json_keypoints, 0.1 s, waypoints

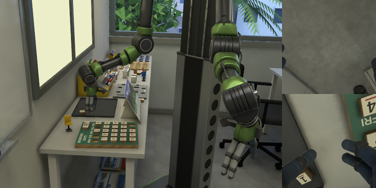R 347 -370 77, 1 1 -100, 80 60 1, 38, tips 0 -28 145, 12 27 147, -12 27 147. L 442 594 234, 0 0 -100, -100 0 0, 126, tips 0 75 145, 12 -74 147, -12 -74 147. Base. Camera 1198 956 720, -64 -69 -33, -74 67 3
{"right": {"points": [346.4, -371.6, 197.3, 324.0, -387.3, 76.9, 370.4, -352.7, 77.6], "thumb": [0.0, -27.8, 145.3], "index": [11.5, 27.3, 147.0], "middle": [-11.5, 26.9, 146.9]}, "left": {"points": [441.8, 594.2, 354.0, 368.5, 593.8, 234.1, 514.6, 593.9, 233.9], "thumb": [0.0, 75.2, 145.4], "index": [11.5, -74.1, 146.5], "middle": [-11.5, -74.1, 146.5]}, "base": [0.0, 0.0, 0.000]}

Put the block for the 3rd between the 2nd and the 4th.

{"right": {"points": [322.8, -416.3, 195.6, 298.8, -432.3, 75.6, 346.8, -399.9, 75.6], "thumb": [0.0, -27.9, 145.2], "index": [11.5, 27.4, 146.9], "middle": [-11.5, 27.0, 146.8]}, "left": {"points": [441.9, 594.2, 353.8, 368.7, 594.1, 233.9, 514.8, 594.1, 233.7]}, "base": [-0.1, 0.1, 0.000]}
